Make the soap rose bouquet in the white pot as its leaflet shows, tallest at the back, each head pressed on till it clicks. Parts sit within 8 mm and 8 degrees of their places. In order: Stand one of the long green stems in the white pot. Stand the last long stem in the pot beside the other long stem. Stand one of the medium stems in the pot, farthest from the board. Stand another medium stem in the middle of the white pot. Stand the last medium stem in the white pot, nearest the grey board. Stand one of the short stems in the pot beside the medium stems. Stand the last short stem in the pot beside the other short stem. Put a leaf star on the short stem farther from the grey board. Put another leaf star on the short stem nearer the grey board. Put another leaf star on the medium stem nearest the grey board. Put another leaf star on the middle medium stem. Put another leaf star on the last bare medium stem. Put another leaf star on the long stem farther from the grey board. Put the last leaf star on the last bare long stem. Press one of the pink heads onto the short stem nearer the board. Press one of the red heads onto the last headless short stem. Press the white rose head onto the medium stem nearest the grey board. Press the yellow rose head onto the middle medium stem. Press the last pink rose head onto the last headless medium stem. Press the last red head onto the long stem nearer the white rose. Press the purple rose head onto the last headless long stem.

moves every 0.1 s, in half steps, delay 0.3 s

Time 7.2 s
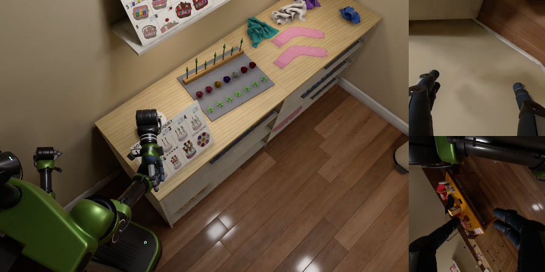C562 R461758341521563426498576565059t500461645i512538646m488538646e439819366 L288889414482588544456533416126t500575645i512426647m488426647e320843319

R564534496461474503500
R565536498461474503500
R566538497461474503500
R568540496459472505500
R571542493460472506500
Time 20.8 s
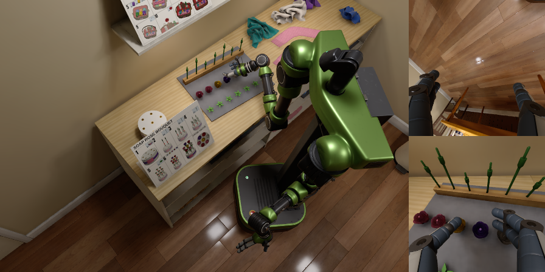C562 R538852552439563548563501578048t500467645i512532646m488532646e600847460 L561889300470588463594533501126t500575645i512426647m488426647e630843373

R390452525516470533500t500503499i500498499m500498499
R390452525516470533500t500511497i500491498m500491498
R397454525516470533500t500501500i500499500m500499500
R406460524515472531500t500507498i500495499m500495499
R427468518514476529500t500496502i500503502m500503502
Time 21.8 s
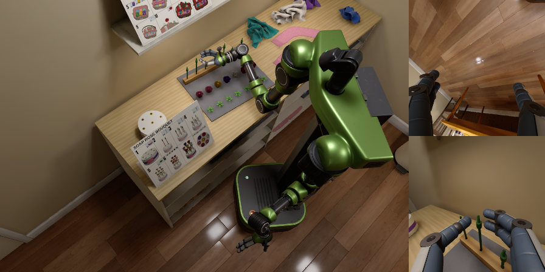C562 R498835562405518524525502597021t500481644i512520646m488520646e589844488 L561889300470588463594533501126t500575645i512426647m488426647e630843373

hold
hold
hold
hold
R503498498
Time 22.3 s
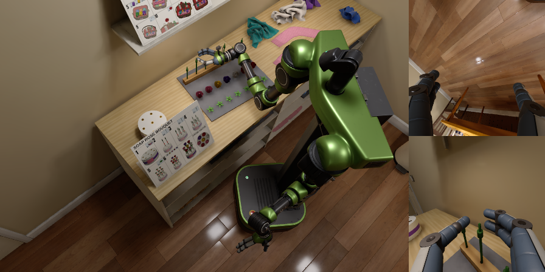C562 R495834562402510519519501598024t500479645i512520646m488520646e587843491 L561889300470588463594533501126t500575645i512426647m488426647e630843373

R502496496
hold
hold
R503498498
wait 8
R500514500
R498530501502500499500
R497548502
R494554505
R486552505
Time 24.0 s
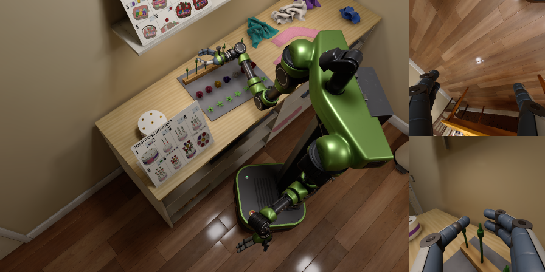C562 R496834562402510519519501598024t500479645i512520646m488520646e588843491 L561889300470588463594533501126t500575645i512426647m488426647e630843373

R480540507
R484524505
hold
hold
hold
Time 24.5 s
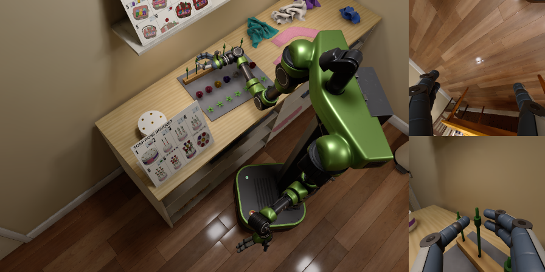C562 R493845563402511519519500598024t500479645i512520646m488520646e587843492 L561889300470588463594533501126t500575645i512426647m488426647e630843373

hold
Rt500505500i500496500m500496500
hold
Rt500505500
Rt500505500i500496500m500496500
Rt500505500i500496500m500496500
Rt500505500i500496500m500496500
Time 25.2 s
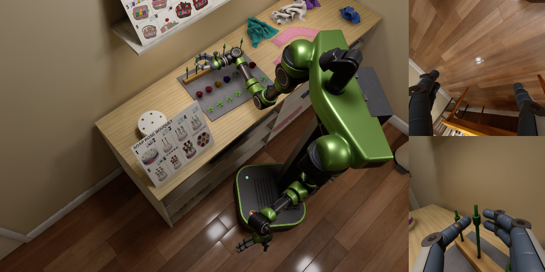C562 R492846564402511519519500598019t500482645i512518646m488518646e586843493 L561889300470588463594533501126t500575645i512426647m488426647e630843373

Rt500501500i500501500m500496500
Rt500499500m500496500
Rt500505498i500496499m500498499
Rt500514494i500490497m500492497
Rt500515493i500489496m500492496
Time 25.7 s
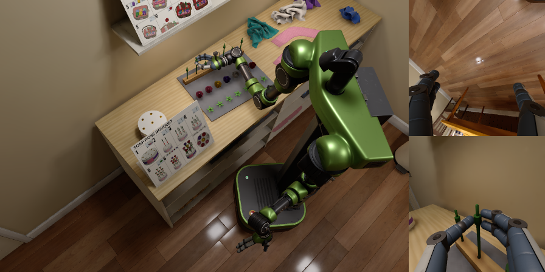C562 R492846564402511519519500598010t500487646i512515647m488513646e586843493 L561889300470588463594533501126t500575645i512426647m488426647e630843373

Rt500515493i500488495m500489495
Rt500515493i500487495m500488495
Ri500486495
Rt500515493
Rt500516493m500487495
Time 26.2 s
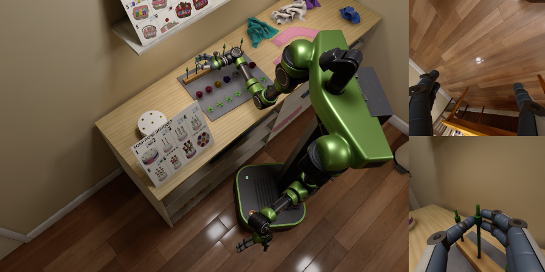C562 R492846564402511519519500598007t500489644i512515646m488512646e586843493 L561889300470588463594533501126t500575645i512426647m488426647e630843373

R500494497i500485494m500487494
R500478497t500517492
R500460497i500484494m500486494
R503442498
R501434494t500518491i500483493
R492440481501496502500m500485493
R477450462501494502500
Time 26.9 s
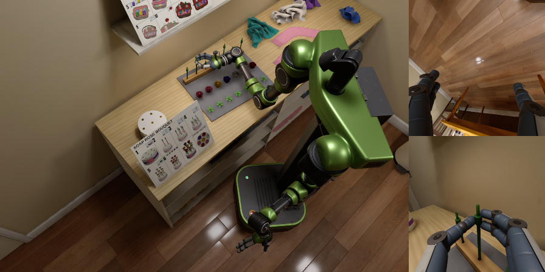C562 R492843564402511519519500598006t500490645i512514646m488512646e586842493 L561889300470588463594533501126t500575645i512426647m488426647e630843373

R458464432501490502500
R439476406500488500500t500519490i500482492m500484493
R428482389500486500500
R420484385500486500500t500520490i500481492
R418484387500486500500
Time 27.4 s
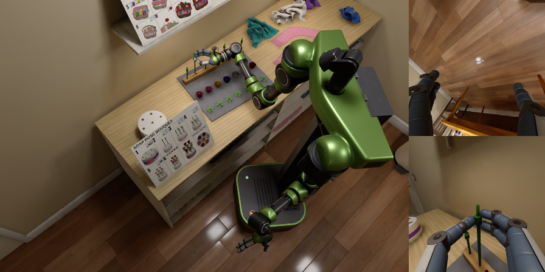C562 R488832559402511516516500599006t500490645i512514646m488512646e585843492 L561889300470588463594533501126t500575645i512426647m488426647e630843373

R415484389500486500500
R413484390498486501500
R410484392498486501500
R410484392500486500500
R409484395500484500500
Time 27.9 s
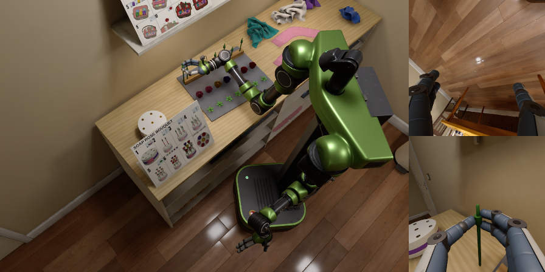C562 R469829532401511506506500600006t500490644i512514646m488512646e581844485 L561889300470588463594533501126t500575645i512426647m488426647e630843373

R409484395500484500500
R409484395500486500500
R408486394500486500500
R408486394500486500500
R408488394501486502500
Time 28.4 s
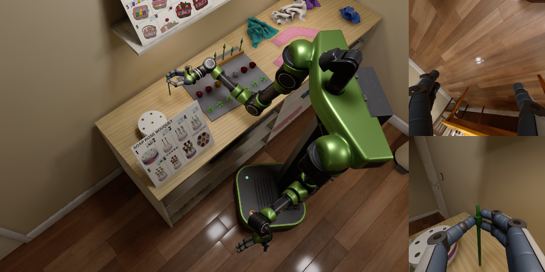C562 R451826512401511496496500600006t500490644i512514646m488512646e574842484 L561889300470588463594533501126t500575645i512426647m488426647e630843373

R409490395500486500500
R412492398500486500500
R416492405500486500500
R431492419500488500500
R448494439500490500500
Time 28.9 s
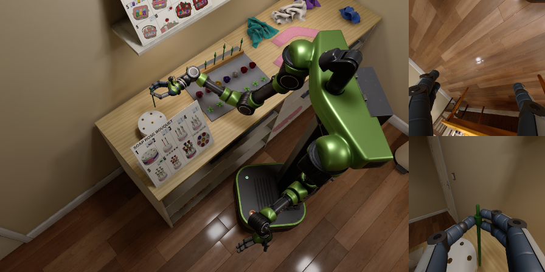C562 R429824487402511485485500599006t500490644i512514646m488512646e557836481 L561889300470588463594533501126t500575645i512426647m488426647e630843373

R469496461500492500500
R482496478500492500500t500519491i500480491m500483492
hold
hold
hold
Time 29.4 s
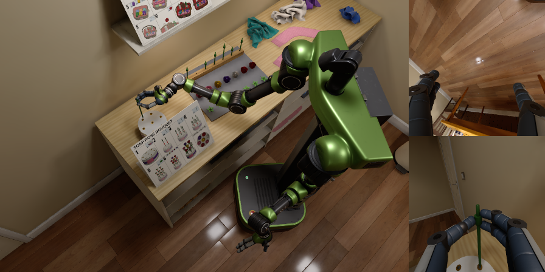C562 R416823472403511477477500597006t500490644i512514646m488512646e548831480 L561889300470588463594533501126t500575645i512426647m488426647e630843373

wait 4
R503502498502500499500
R505506496503500500500
R505510496506500501500
R505510496507500503500
R505512496507500503500
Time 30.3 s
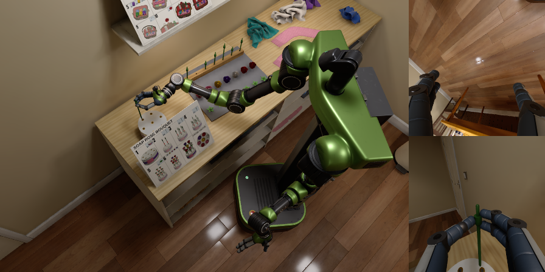C562 R415823472404512475475500597006t500490645i512514646m488512646e547830480 L561889300470588463594533501126t500575645i512426647m488426647e630843373

R505512496506502501500
R504512499
R504510499
R503508500
hold
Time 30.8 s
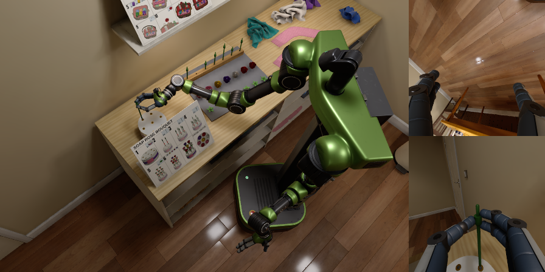C562 R416826471404512476476495597006t500490645i512514646m488512646e548831479 L561889300470588463594533501126t500575645i512426647m488426647e630843373

R502502499
R502502499
hold
R502502499
R502502499
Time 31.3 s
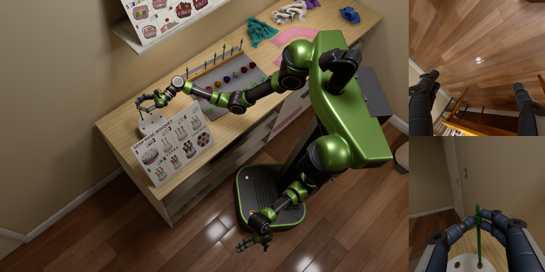C562 R416828471403512477476495597006t500490645i512514646m488512646e548831479 L561889300470588463594533501126t500575645i512426647m488426647e630843373

hold
R503504500
R503506500
R503510500t500518491i500480490
R502512499
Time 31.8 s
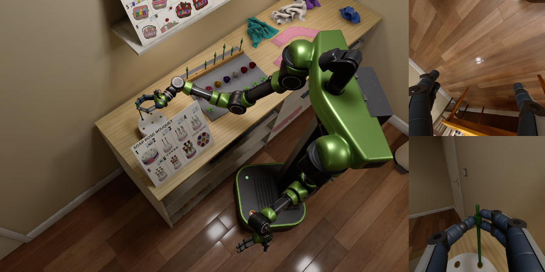C562 R416829471403512477476495597006t500490645i512514646m488512646e548831479 L561889300470588463594533501126t500575645i512426647m488426647e630843373

R502514499
R502514499
R503512500
R503512500
R503512500
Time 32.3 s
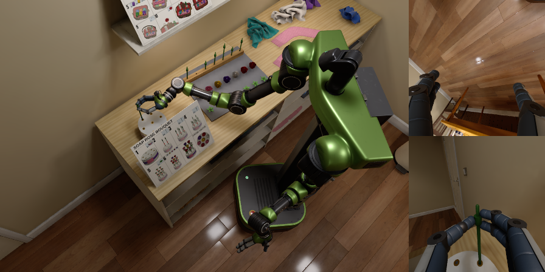C562 R416831471403512477476495597006t500489645i512514646m488512646e549832479 L561889300470588463594533501126t500575645i512426647m488426647e630843373

R502512499
R502512499
R502512499
R503512500
R503512500
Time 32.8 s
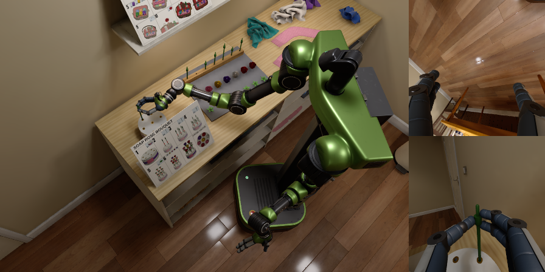C562 R416834471403512477476495597006t500489645i512514646m488512646e549832479 L561889300470588463594533501126t500575645i512426647m488426647e630843373

R503512500
R502512499
R502510499
hold
hold
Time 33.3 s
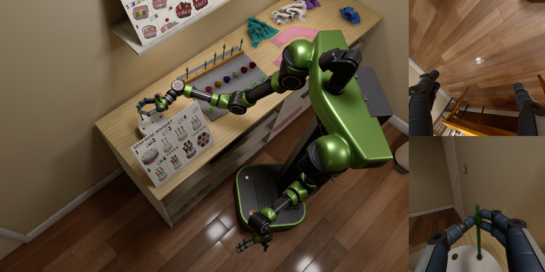C562 R416837471403512477476495597006t500489645i512514646m488512646e549832479 L561889300470588463594533501126t500575645i512426647m488426647e630843373

hold
Rt500509497i500489496m500491497
Rt500501500i500499500m500499500
Rt500499500i500501500m500502500
Rt500498500i500503500m500503500
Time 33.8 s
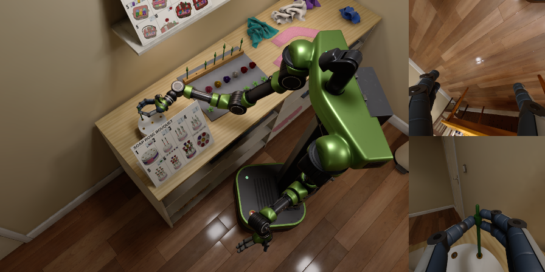C562 R416839471403512477476495597006t500489645i512514646m488512646e549832479 L561889300470588463594533501126t500575645i512426647m488426647e630843373

Rt500497499i500503499m500504499
Rt500492500i500506500m500506500
hold
Ri500502501m500504501
hold
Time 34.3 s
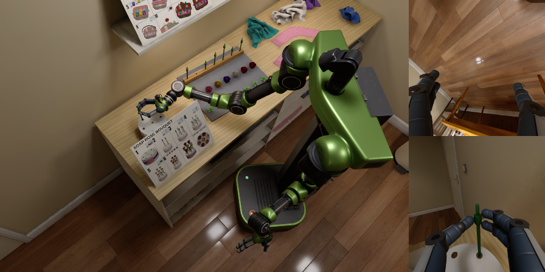C562 R416839471403512477476495597013t500486645i512517646m488515646e549832479 L561889300470588463594533501126t500575645i512426647m488426647e630843373

Rt500499500
hold
hold
hold
hold
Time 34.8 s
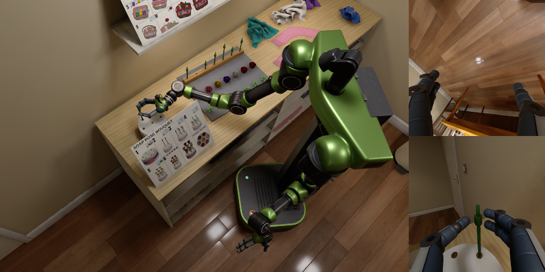C562 R416839471403512477476495597024t500479645i512520647m488520646e549832479 L561889300470588463594533501126t500575645i512426647m488426647e630843373

R514496502
R532494507
R553492516
R568490530500504500500
R582488549500508500500
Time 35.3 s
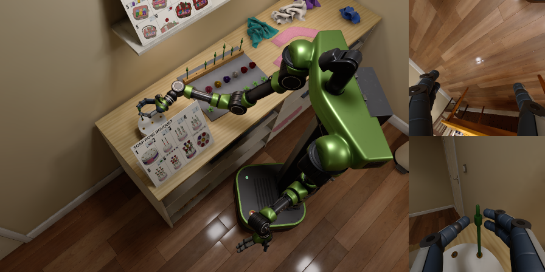C562 R416839471403512477476495597024t500479645i512520647m488520646e549832479 L561889300470588463594533501126t500575645i512426647m488426647e630843373

R594488568498512501500
R600490583498514501500
R604490590498516501500
R604490593500516503500
R604488593500516503500
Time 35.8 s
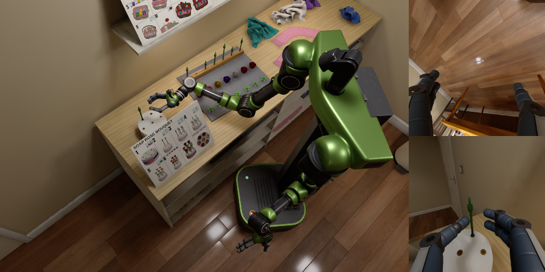C562 R432837481402512481481495598024t500479645i512520647m488520646e562839479 L561889300470588463594533501126t500575645i512426647m488426647e630843373

R602490594498516501500
R601490592498516501500
R601490592498516501500
R602490594500516500500
R602490594500516500500
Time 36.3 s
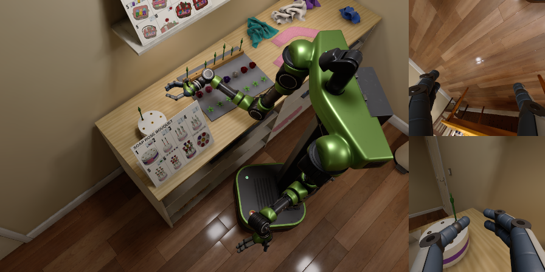C562 R454835501401511493492496600024t500479645i512520647m488520646e579844478 L561889300470588463594533501126t500575645i512426647m488426647e630843373

R602490594498516501500
R602490594498516501500
R602490597498516501500
R602492597498518501500
R602492597500518500500
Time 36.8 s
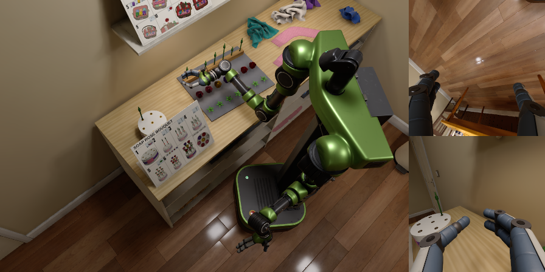C562 R478833524401511505505497600024t500479645i512520647m488520646e590846476 L561889300470588463594533501126t500575645i512426647m488426647e630843373

R602492594500518500500
R601490595500516500500
R601490595498516501500
R602490597498516501500
R602492597498518501500
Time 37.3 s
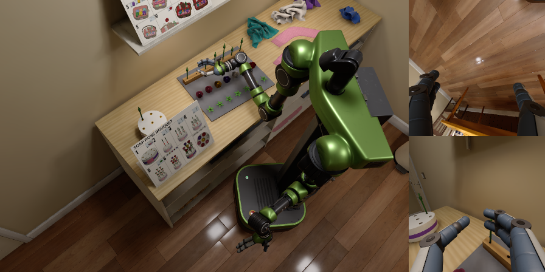C562 R497832542402511516516498599024t500479645i512520647m488520646e593847476 L561889300470588463594533501126t500575645i512426647m488426647e630843373

R602492597500518500500
R600494598500516500500
R597496600500516500500
R591500602498516501500
R583504601498518501500
